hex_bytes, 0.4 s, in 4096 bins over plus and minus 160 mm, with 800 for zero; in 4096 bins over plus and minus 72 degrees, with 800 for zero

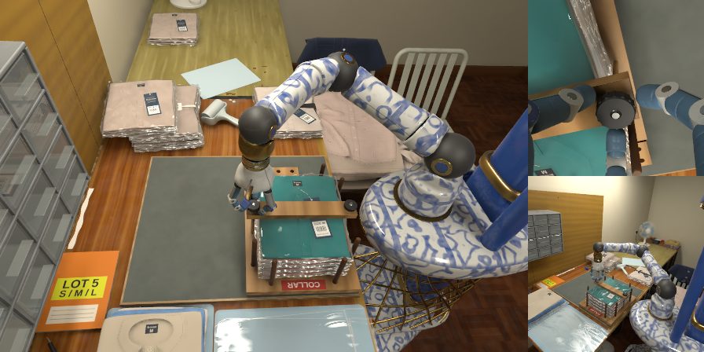R 11 690 524, 0 100 0, -74 0 67, 38, tips 0 -27 147, 23 13 146, -23 14 146. Base. Camera 856, 4 74 67, 100 -5 0

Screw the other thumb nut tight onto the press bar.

7FC7F98027FD80529BBB4800800800800800800800800800800800800
